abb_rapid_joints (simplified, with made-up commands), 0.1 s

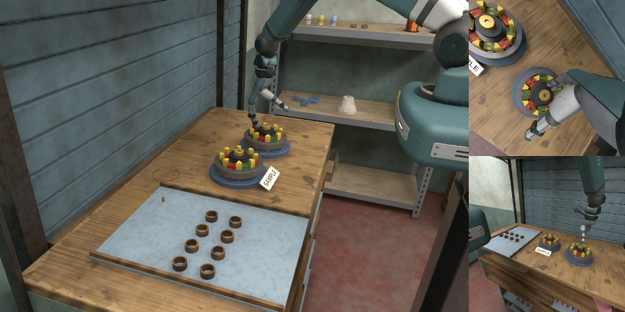R joints 35 58 81 41 -37, 492 -314 119, -60 -2 -80, 80 2 -60, 96, tips 15 -13 123, 21 106 124, 4 106 125. Torso joints 784. Base. Camera 270 846 571, 25 -85 -46, -95 -30 3
MoveAbsJ [35.1,58.1,80.5,41.4,-36.8], v10, fine, tool0;
g_MoveTo 96.0;
Set_thumb [15.1,-12.7,122.8];
Set_index [21.1,105.8,124.0];
Set_middle [4.1,105.8,125.2];
Set_torso [784.1];
Set_base [0.0,0.0,0.0];

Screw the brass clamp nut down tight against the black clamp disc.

MoveAbsJ [34.0,57.7,81.5,40.9,-63.7], v50, fine, tool0;
g_MoveTo 95.7;
Set_thumb [15.0,-12.7,123.1];
Set_index [21.5,105.1,124.5];
Set_middle [4.1,106.1,125.2];
